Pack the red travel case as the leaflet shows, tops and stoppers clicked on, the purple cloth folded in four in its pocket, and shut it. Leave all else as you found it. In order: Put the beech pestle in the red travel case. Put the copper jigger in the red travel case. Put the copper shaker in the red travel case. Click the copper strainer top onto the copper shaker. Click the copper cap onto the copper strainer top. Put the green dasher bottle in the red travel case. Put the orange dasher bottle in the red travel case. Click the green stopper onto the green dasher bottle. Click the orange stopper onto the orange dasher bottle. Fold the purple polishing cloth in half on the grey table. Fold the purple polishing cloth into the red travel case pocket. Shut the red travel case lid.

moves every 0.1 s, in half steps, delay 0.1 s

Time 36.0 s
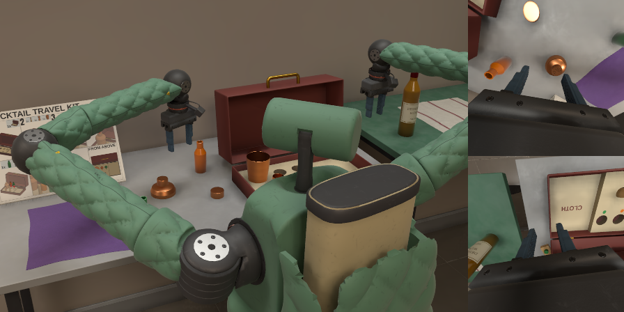C526 R621677694500600500416500446040e703620596 L455694660500600500430500429066e376650562

L437582489
L456572493
L478556496
L492530497
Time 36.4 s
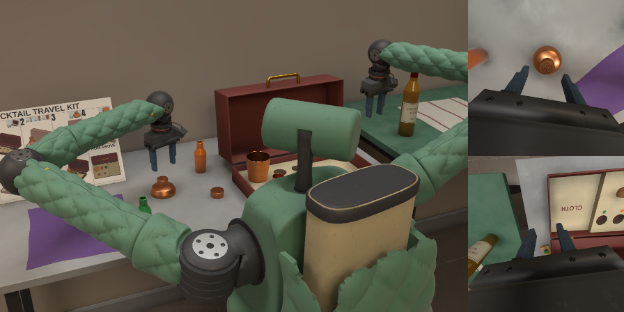C526 R621677694500600500416500446040e703620596 L442711659500600500430500429066e369660556

hold
hold
hold
L499516499
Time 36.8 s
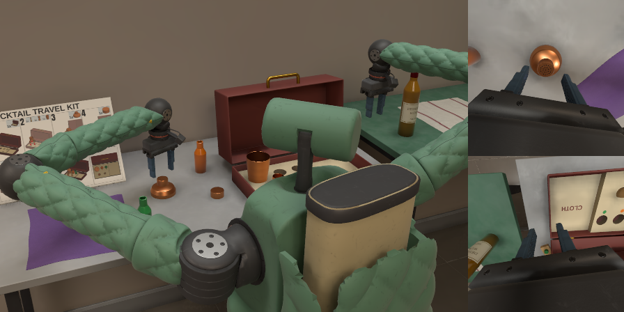C526 R621677694500600500416500446040e703620596 L441715659500600500430500429066e369662555

L499534499501500499500e501516507
L500544497
L500534497
L500522497
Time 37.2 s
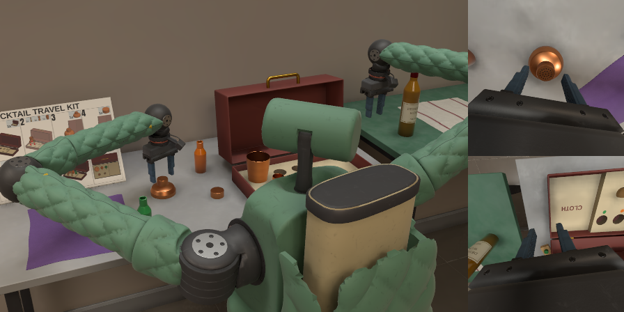C526 R621677694500600500416500446040e703620596 L441721659500600500430500429066e368665555

hold
hold
L500496497500500500460
L500498497500500500460
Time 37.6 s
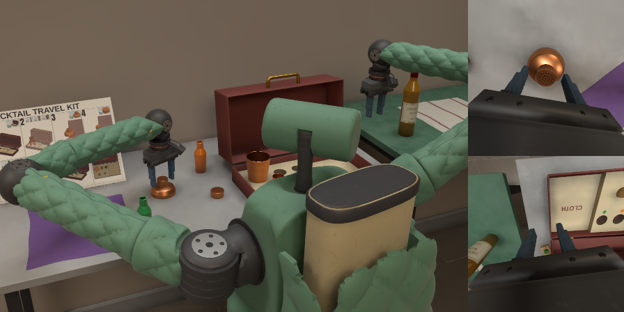C526 R621677694500600500416500446040e703620596 L441724659500600500430500429066e368666555

L499498499500500500460
L499498499500500500460
L500496497500500500464
hold
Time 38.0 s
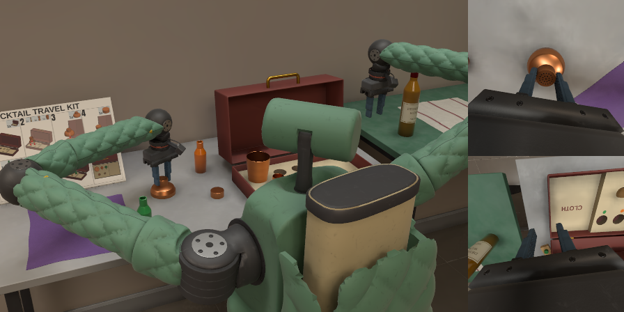C526 R621677694500600500416500446040e703620596 L441724659500600500430500429036e368666556

hold
hold
L501466499
L507432499
L528408502
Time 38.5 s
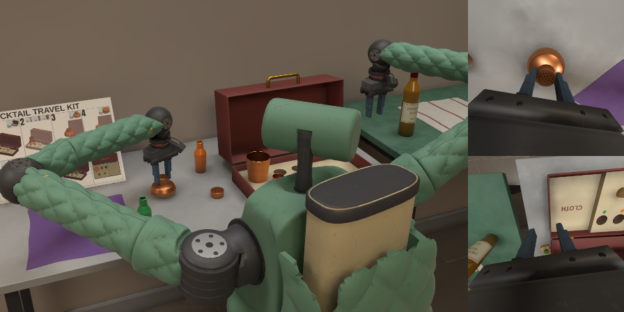C526 R621677694500600500416500446040e703620596 L441720659500600500430500429036e368665556

L548404503e527454533
L558402505e532444536
L561404505
L570412507
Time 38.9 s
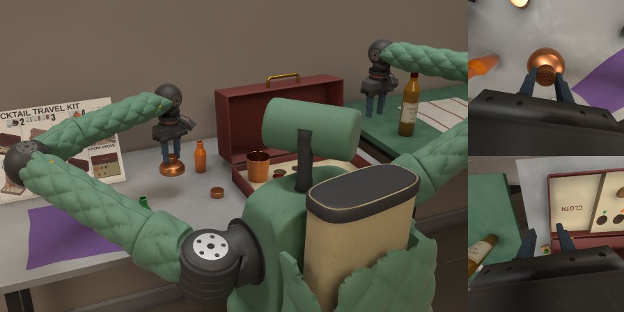C526 R621677694500600500416500446040e703620596 L451701660500600500430500429036e372655560

L582424507
L593438508
L602454508e556468563
L608474510e561474569
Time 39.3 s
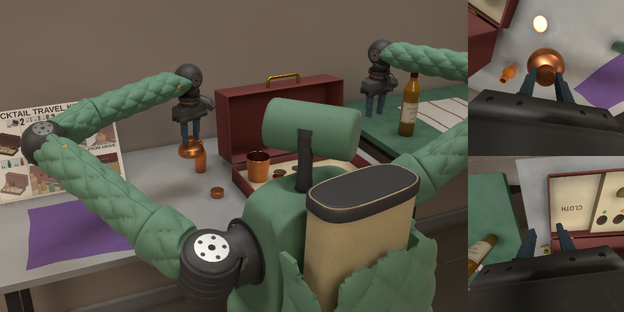C526 R621677694500600500416500446040e703620596 L469687662500600500430500429036e381646569

L608488510e563482567
L611494510e570486572
L610494509e570490569
L613496509e575488569
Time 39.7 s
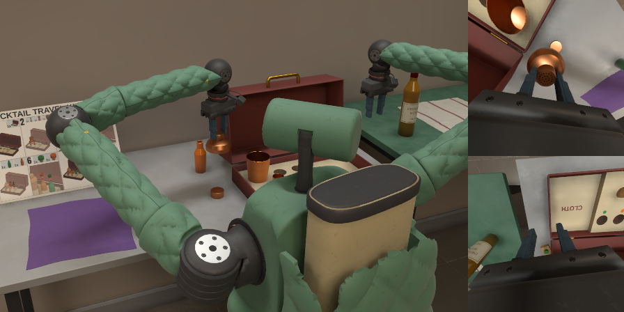C526 R621677694500600500416500446040e703620596 L492685665500600500430500429036e394640582

L608498510
L606502510
L597508510
L569524505
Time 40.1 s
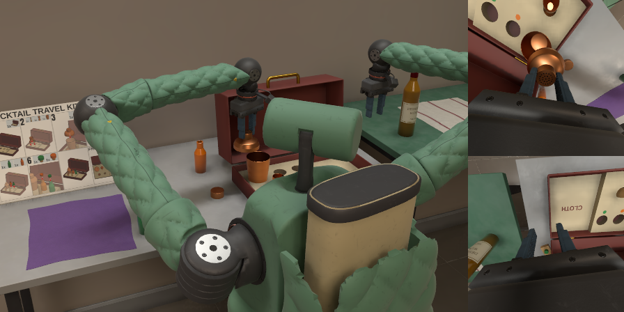C526 R621677694500600500416500446040e703620596 L514685667500600500430500429036e409637594

L535534501
L509526498
hold
L500496497
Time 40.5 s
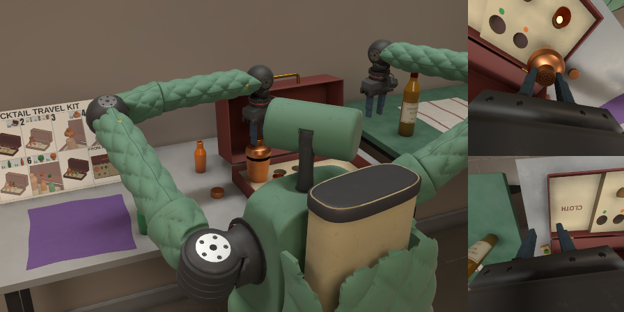C526 R621677694500600500416500446040e703620597 L521691668500600500430500429036e415640600

hold
hold
hold
L497500497
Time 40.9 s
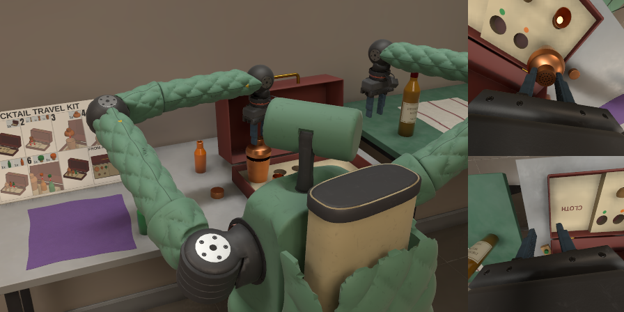C526 R621677694500600500416500446040e703620596 L522691668500600500430500429036e415640600

L497502497
L499506499500502500500
L500508497
L500508497
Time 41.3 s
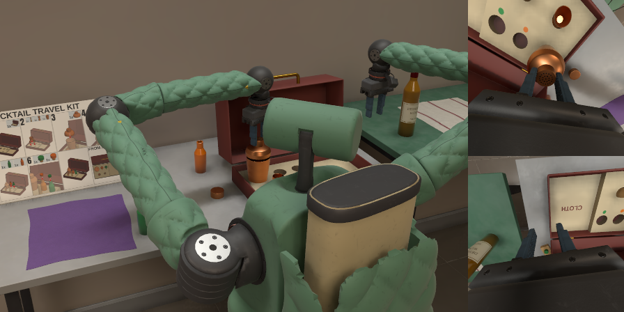C526 R621677694500600500416500446040e703620596 L521692668500600500429500430036e415640600

L500508497
L497508497
L497508497
L497508497
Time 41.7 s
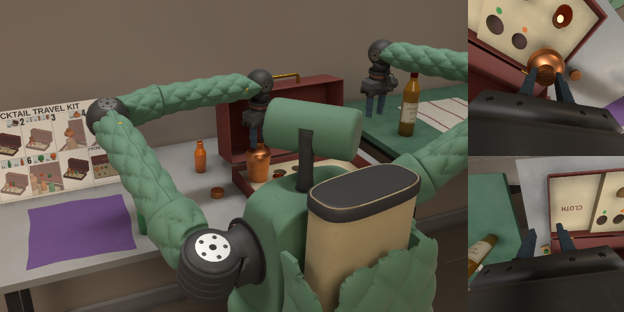C526 R621677694500600500416500446040e703620596 L521695668500600500429500430036e415642600

L500508497
L500508497
L500506497e508502506
L500506497
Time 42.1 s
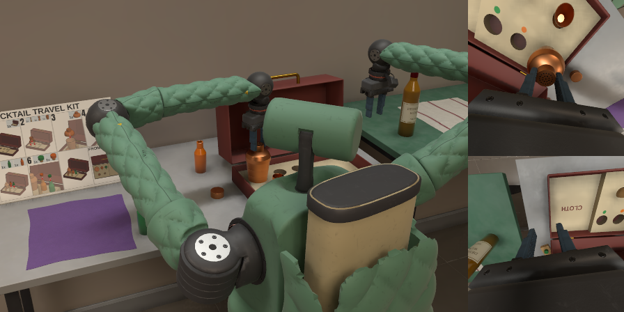C526 R621677694500600500416500446040e703620596 L521697668500600500429500430036e414643601

L500508497
L499510499
hold
L499506499
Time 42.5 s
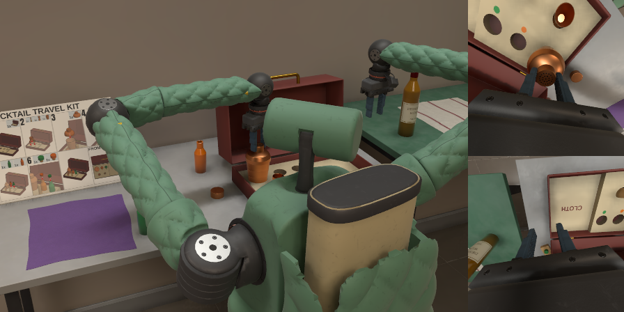C526 R621677693500600500416500446040e703620597 L521697668500600500429500430036e414642601

L499500499
L499498499
hold
hold
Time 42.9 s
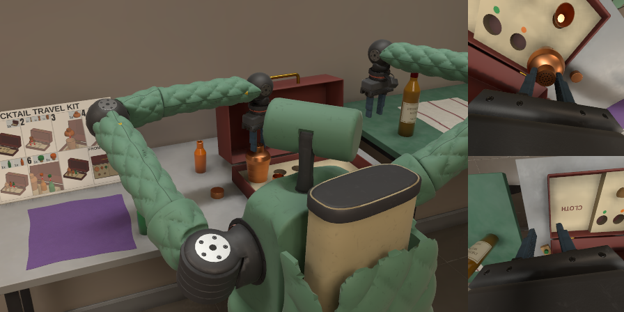C526 R621677694500600500416500446040e703620597 L521697668500600499429500430036e414643601

L500496497
L500496497500500500500
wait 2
L499496496500500500518
hold
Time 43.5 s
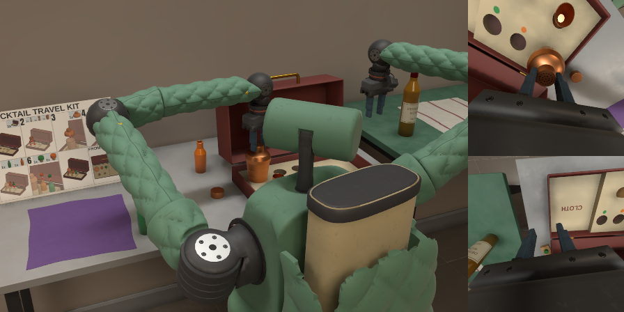C526 R621677694500600500416500446040e703620596 L521697668500600499429500430036e415643601

hold
hold
L500496497
L499476499503500500500
L495450497503500500521
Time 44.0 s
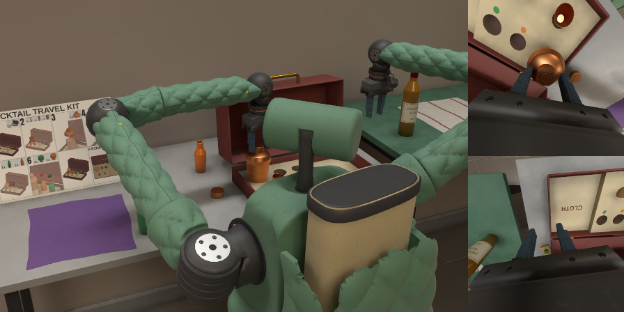C526 R621677694500600500416500446040e703620596 L521697668500600499429500430054e414643601

L474432486
L448430474
L423446467
L409470461e441496449
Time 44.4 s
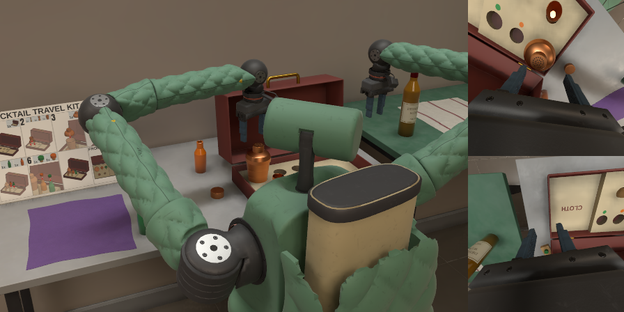C526 R621677694500600500416500446040e703620596 L515684665500600501429501430075e411638596

L407500459
L417526464
L434558471
L456580481
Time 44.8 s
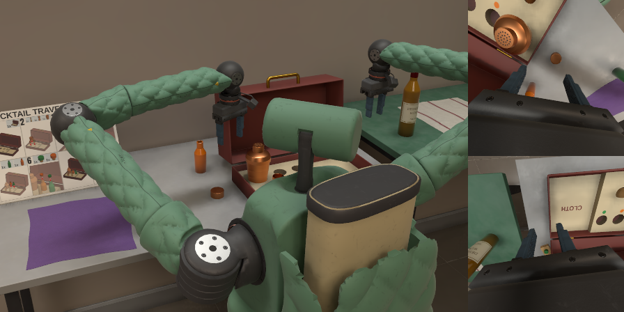C526 R621677693500600500416500446040e703620596 L496686658501600501429501430075e396639584

L470596484e473552494
L475598487e480550499
L477596489
L478596487
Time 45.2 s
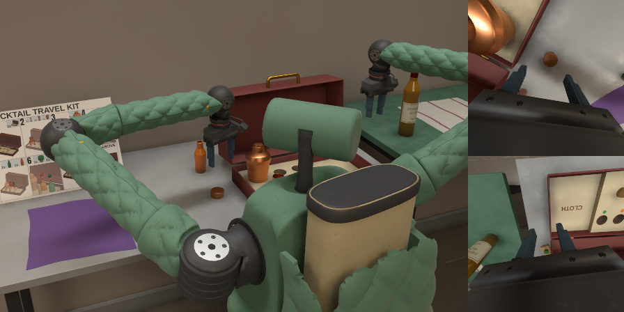C526 R621677694500600500416500446040e703620596 L490706656500600500429500430075e389649580

L484582491
L491566492
L496538496
hold
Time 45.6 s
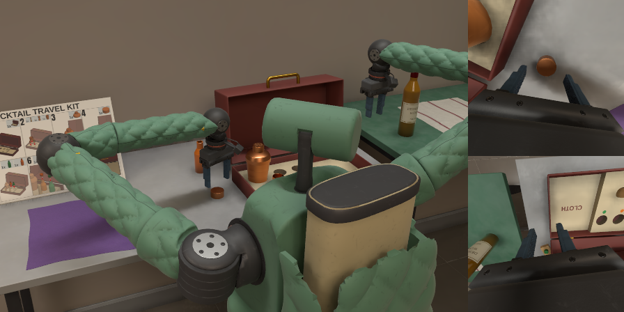C526 R621677694500600500416500446040e703620596 L487723654500600500429500430075e385659580

hold
hold
L499518499500498500500
L499538499499498501500e505518512
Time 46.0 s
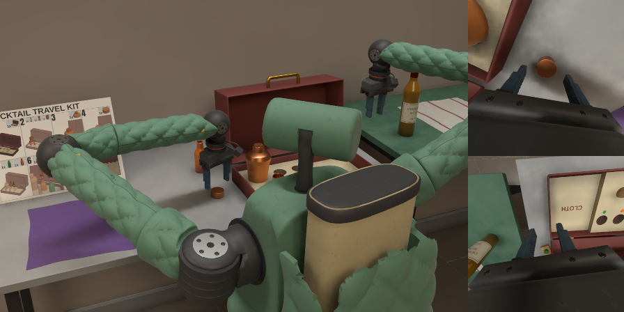C526 R621677694500600500416500446040e703620596 L487723654500600500429500430075e385660580

L499548499e506522513
L499540499
L499526496
hold
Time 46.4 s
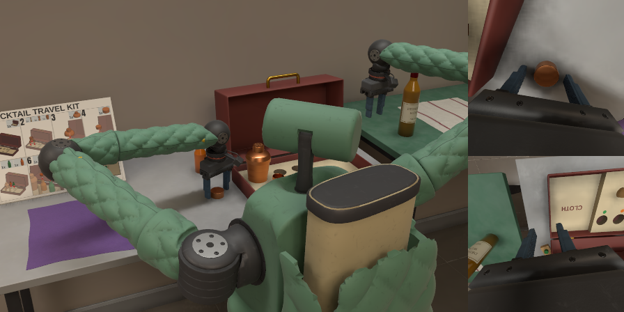C526 R621677694500600500416500446040e703620596 L487733654500600499430499429075e385664581

hold
L499496499501500499460
L500498500500500500460
L500498497500500500460
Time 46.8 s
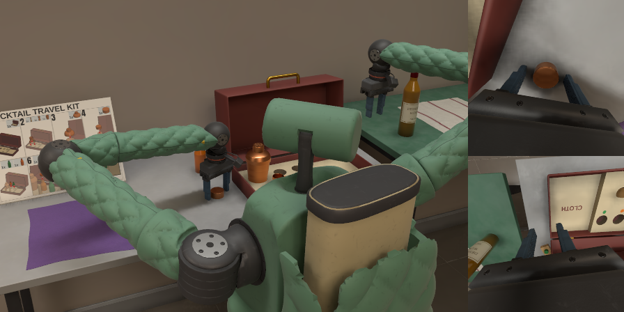C526 R621677694500600500416500446040e703620596 L487733654500600500430500429064e385665581

L500498497500500500460
L499496499500500500490
L500496497500500500490
L500496497500500500490
hold
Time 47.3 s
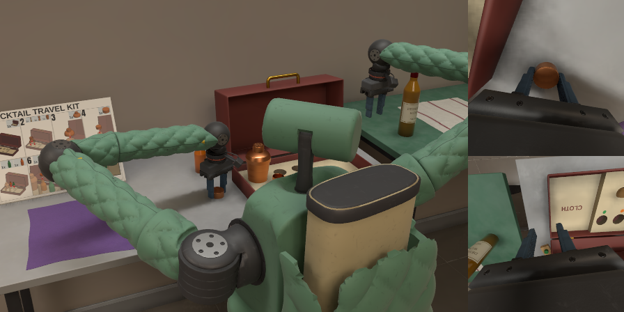C526 R621677694500600500416500446040e703620596 L487734654500600499430499429045e385665581

hold
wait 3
L500466497
L501434499
L508406500
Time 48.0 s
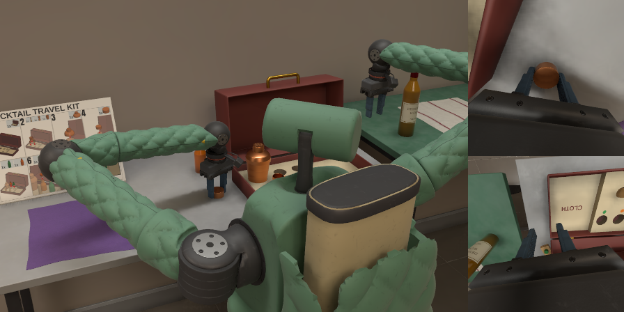C526 R621677694500600500416500446040e703620596 L487732654500600499430499429045e385664581

L517396504e521446508
L521390505
L521390505501500499500
L521392505
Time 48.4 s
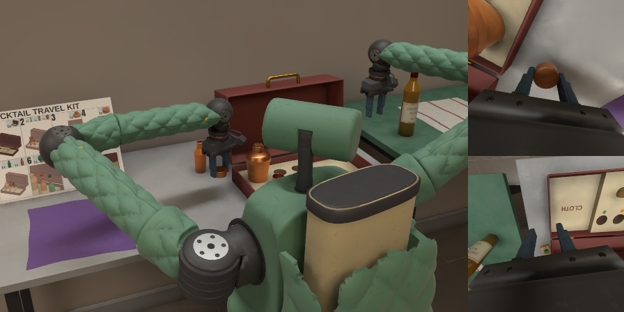C526 R621677694500600500416500446040e703620596 L490711655500600499430499429045e388653581

L522390507
L538398512e544444522
L554416519e556450536
L576446528
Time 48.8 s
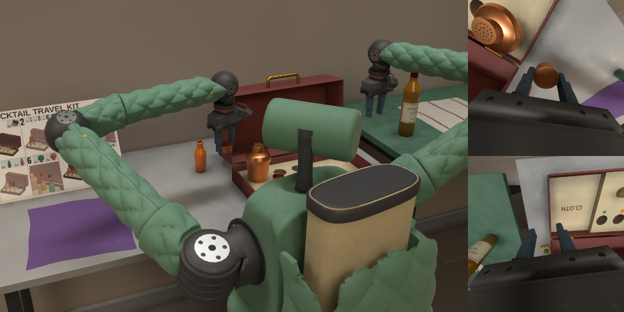C526 R621677694500600500416500446040e703620596 L495690658501600500430500429045e394642583

L592476533
L597498537
L589506533
L560522522
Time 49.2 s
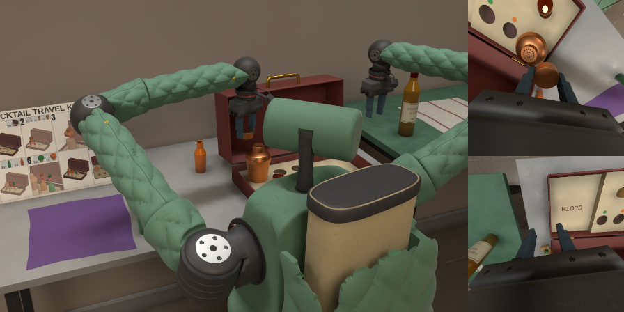C526 R621678694500600500416500446040e703620597 L513683665500600499430500429045e409637594

L528534507e525516526
L506528500
hold
L500498497
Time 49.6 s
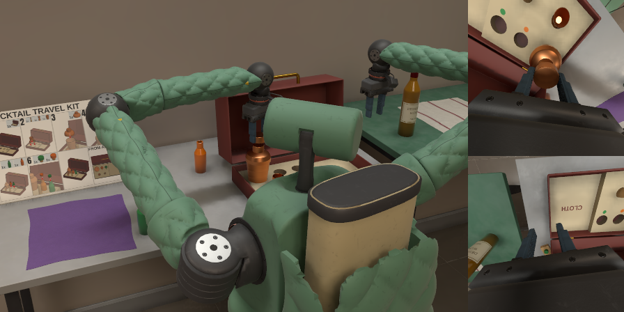C526 R621677694500600500416500446040e703620597 L521689668500600500430500429045e415638599

hold
hold
hold
L497500497
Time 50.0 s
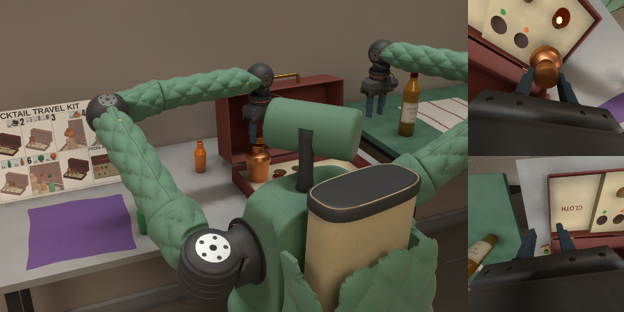C526 R621677694500600500416500446040e703620596 L522689668500600500430500429045e415638599

L499504499
L499506499
L499508499
L499508499
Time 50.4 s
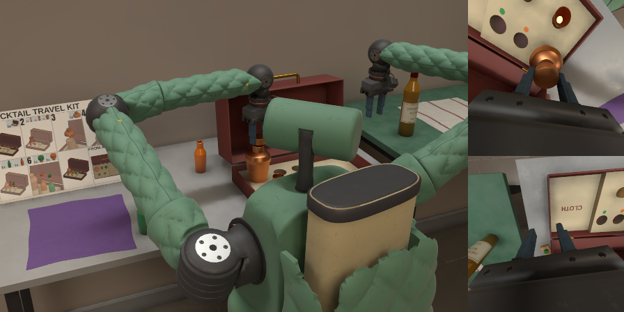C526 R621677694500600500416500446040e703620596 L521691668500600500430500429045e415639600

L500508497
L500508497
L499508496
L497508497
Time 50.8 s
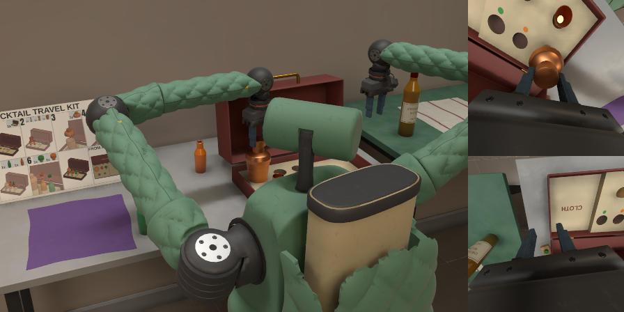C526 R621677694500600500416500446040e703620596 L521693668500600500430500429045e415640600

L499508499
L499510499
L500510497
L500508497
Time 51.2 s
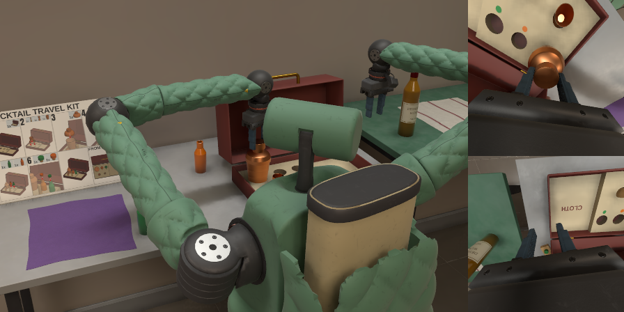C526 R621677694500600500416500446040e703620596 L521696668500600500430500429045e414642600

L500508497
L500508497
L499508496
L500510497
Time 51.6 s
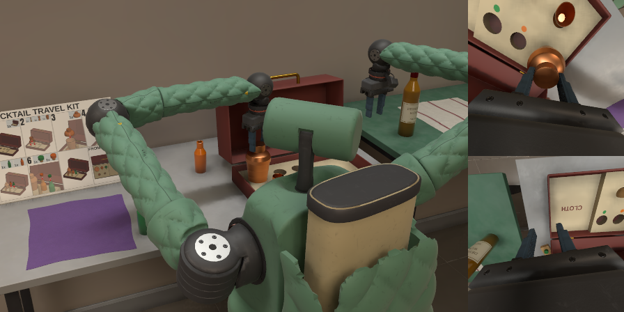C526 R621677694500600500416500446040e703620596 L521697668500600500430500429045e414643601

hold
L500504497
L500500497
L500498497
hold
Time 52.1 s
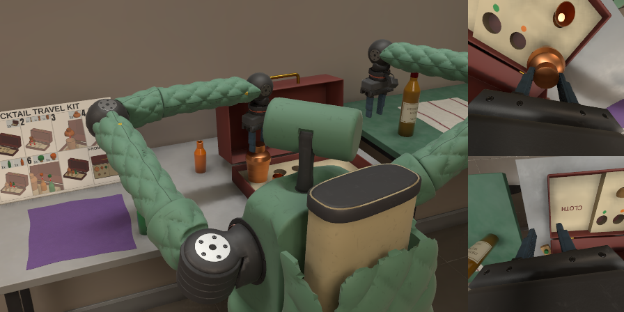C526 R621677694500600500416500446040e703620597 L521697668500600500430500429045e414643601

hold
L502498496501500499517
hold
L500498497
hold
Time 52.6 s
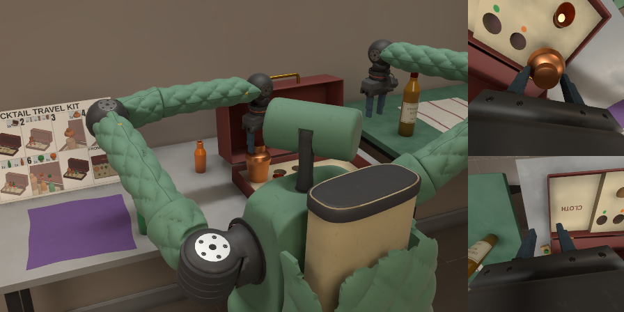C526 R621677694500600500416500446040e703620596 L521698668500600500430500429062e414643601

L497478497
L495448494
L477432477
L445444453e460476458
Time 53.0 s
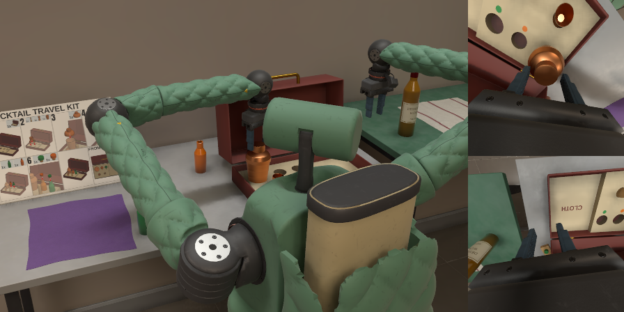C526 R621677694500600500416500446040e703620596 L521693668501600500430501429062e414641600

L419456436
L406466425
L406474425500502500495
L408482427e429504427
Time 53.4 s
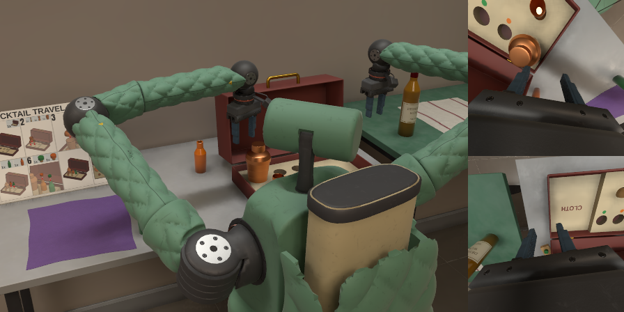C526 R621677693500600500416500446040e703620596 L507684657501600501430501429062e401637587

L408488427e428506419
L408492424
L407496423
L406498425e434522411
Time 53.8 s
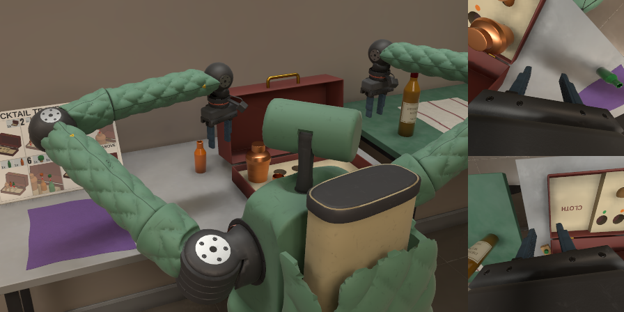C526 R621677694500600500416500446040e703621596 L488681642501600501429501430057e384638569

L402500424e436522404
L405500424e442524402
L407506423e445530399
L409512426e450536399
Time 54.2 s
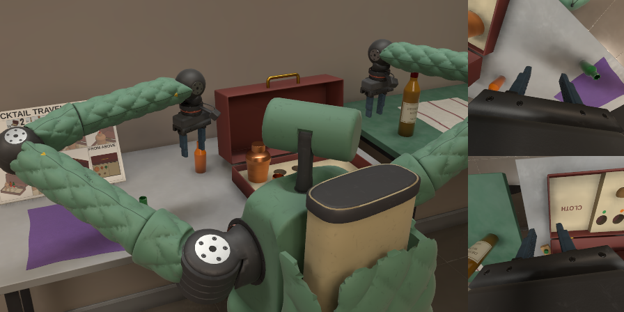C526 R621677694500600500416500446040e703620597 L468682627501600501429501430057e370643548

L409522428e453540397
L409534428e456546391
L412544429e463550393
L416548433e470552398
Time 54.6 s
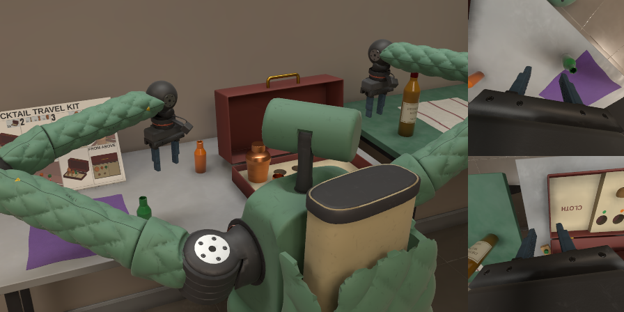C526 R621677694500600500416500446040e703621597 L449686613501600501429501430057e360650524

L431552444
L457554464
L481542482
L493520495
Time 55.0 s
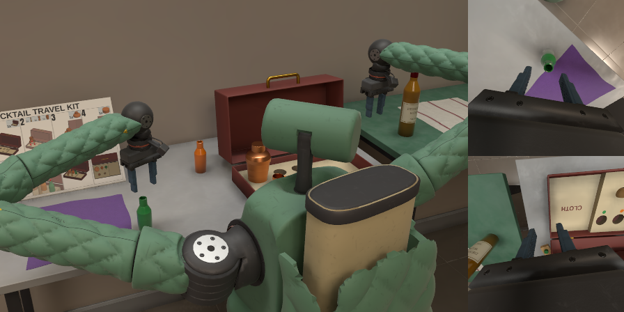C526 R621677693500600500416500446040e703621597 L435697602501600501429501430057e355660506

hold
L500498497
L499498496
hold
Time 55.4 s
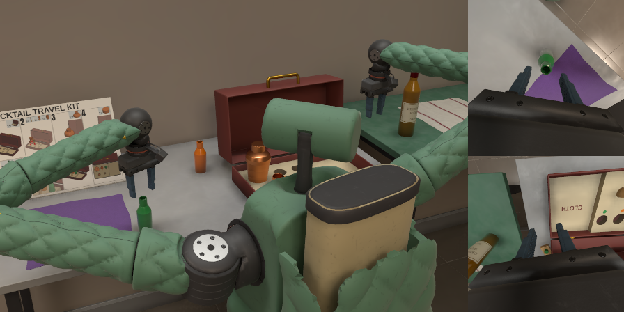C526 R621677694500600500416500446040e703621597 L434700601500600500429501430057e354662505

L499500499
L500516500
L501536499499498501500
L500546497e497516505
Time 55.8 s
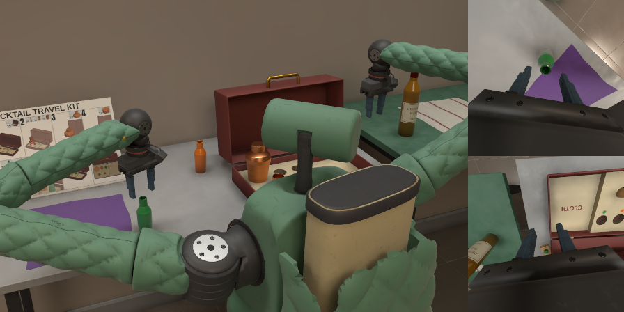C526 R621677694500600500416500446040e703621597 L434702601500600501429501430057e354663505

L499542496500500500500
L499522496
L500508497
hold
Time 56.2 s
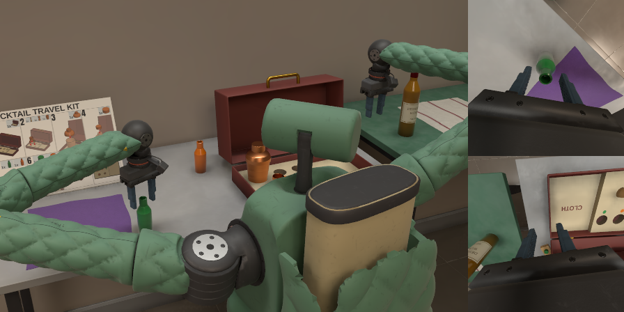C526 R621677694500600500416500446040e703621597 L434710601500600500429500429057e354666505

L499498499500500500460
L500498497500500500460
L500498497500500500460
L500498497500500500474
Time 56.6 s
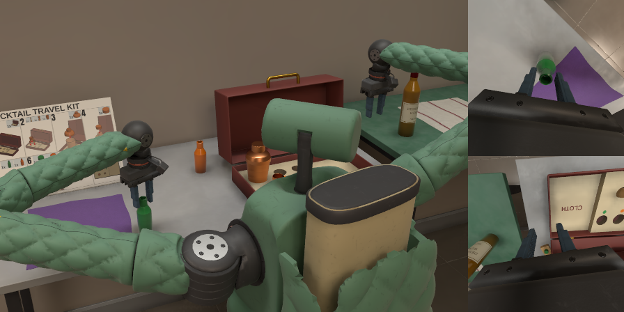C526 R621677694500600500416500446040e703621597 L434710601500600500429500429026e354666505

hold
hold
L503466497
L511434501
L535414506e512454540
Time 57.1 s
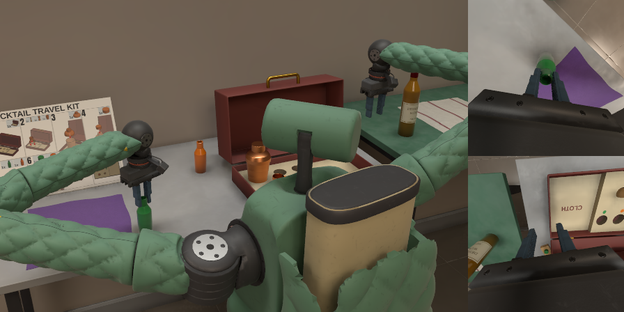C526 R621677694500600500416500446040e703621597 L435708601500600500429500429023e354665505

L562412512e516446563
L576410516e523436574
L578412516
L577414514
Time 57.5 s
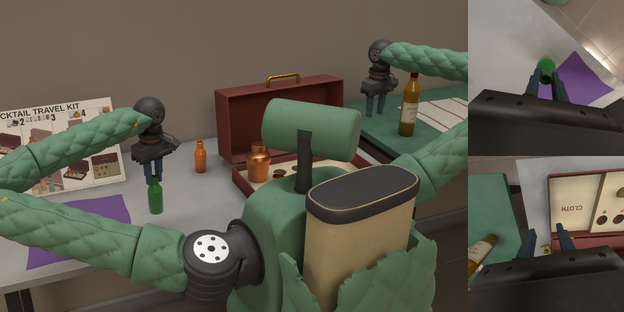C526 R621677694500600500416500446040e703621597 L445691604500600500429500429023e357654516

L577416514
L578416519e541432573
L580424520
L588430529
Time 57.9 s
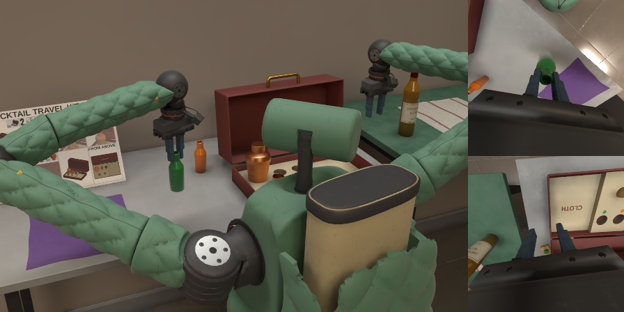C526 R621677694500600500416500446040e703621597 L461674608500600500429500429023e365641530

L591442536e559446590
L594456548e564450593
L595468552e567458596
L595484558e571468600
